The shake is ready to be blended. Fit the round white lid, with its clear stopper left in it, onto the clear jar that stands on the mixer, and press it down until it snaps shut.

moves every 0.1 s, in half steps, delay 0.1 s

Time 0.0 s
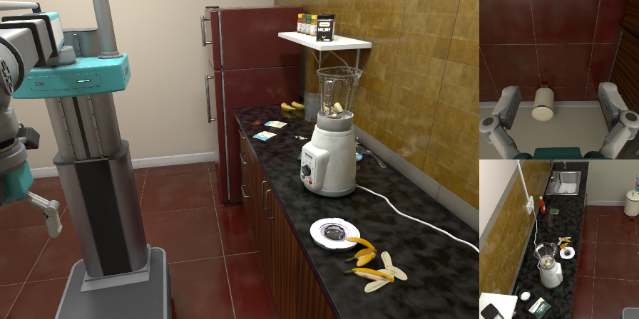C525 R432568337500600501598500521070e421519360

hold
R512500504499504498500
R531500510496510498500
R555500520495516496500
R574498526493522493500
R589498533493526490500
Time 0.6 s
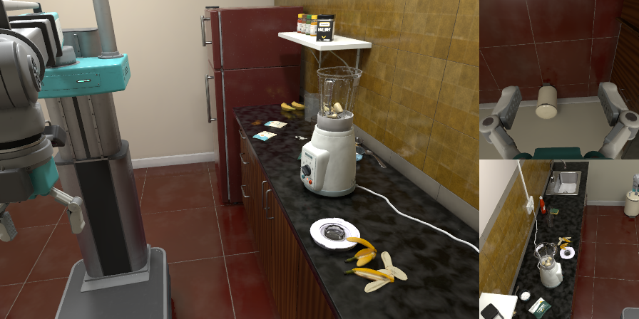C525 R440568340502600498599498512070e427519363

R598498539493530490500
R600498543494532487500
R600496545494532485500
R597496549495530486500
R597496552497530485500
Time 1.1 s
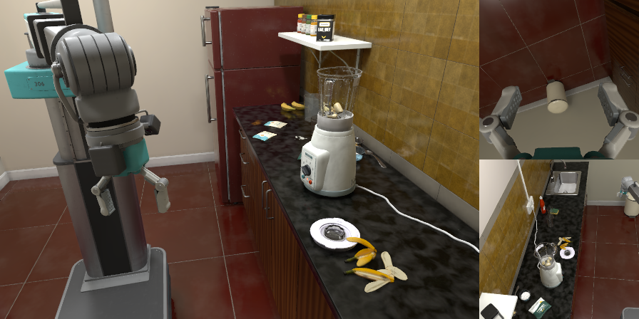C525 R467567352511599490598487483070e446519376

R595494553499530484500
R592494556500530483500
R591494558500530483500
R591494561502530482500
R588494563502528482500
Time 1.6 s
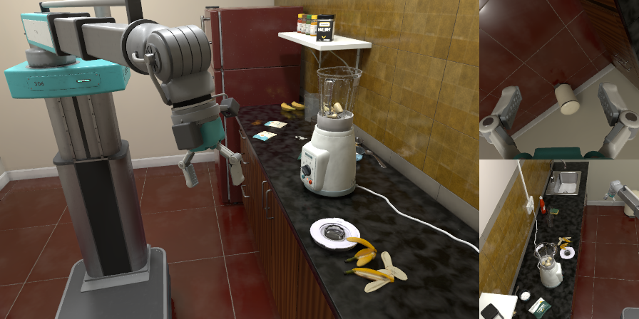C525 R493566367522596484586474457070e464519392

R586492565504528481500
R584492569505530479500
R582492570508528480500
R580490574508528480500
R578490575510528479500
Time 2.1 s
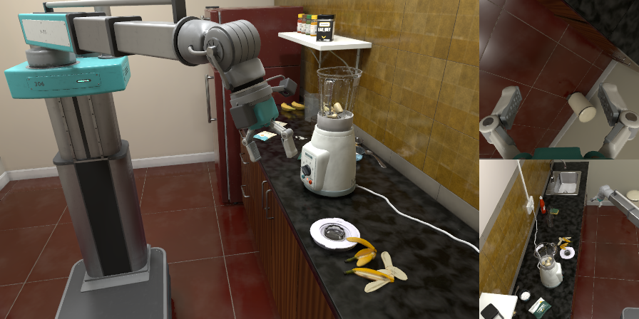C525 R516564386534592481565463434070e480519409

R575490577510528479500
R575490580512526479500
R573488581514526478500
R571488582514526478500
R566488585517526479500
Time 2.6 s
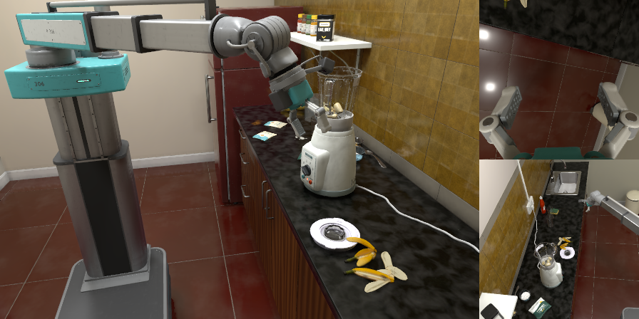C525 R536561407546587481538461416070e492519429

R565488587518524480500
R560488587518524480500
R560486590520524479500
R557486589521522478500
R553486590522522480500
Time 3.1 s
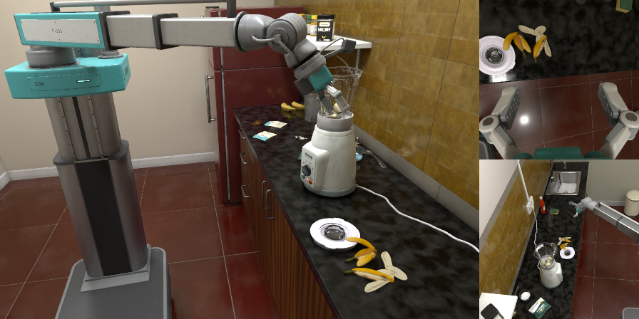C525 R553558431557580483511472404070e503519449

R550486590524522481500
R548486591524520481500
R540488582521518485500
R529490567518514487500
R522490550515510490500
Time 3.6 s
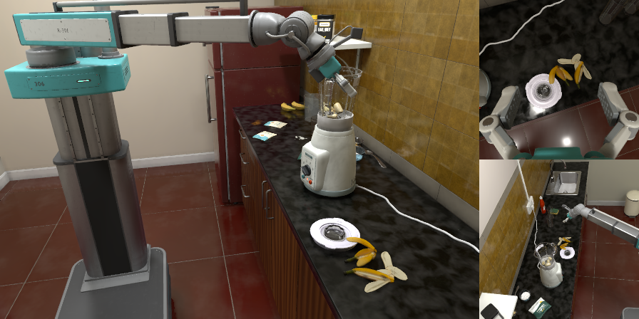C525 R566555456567573487487494401070e510519471

R515494536510506493500
R508496519507504495500
hold
R500498500
R500500500
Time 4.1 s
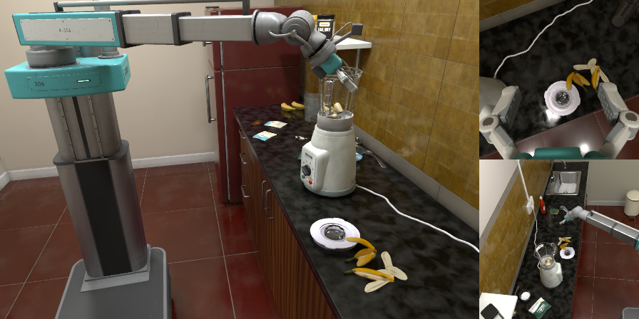C525 R568554461569571489484500401070e511519475

hold
R500502500
R500506500
R500512500e500514500
R500520500e500520500
R500526500e500528500
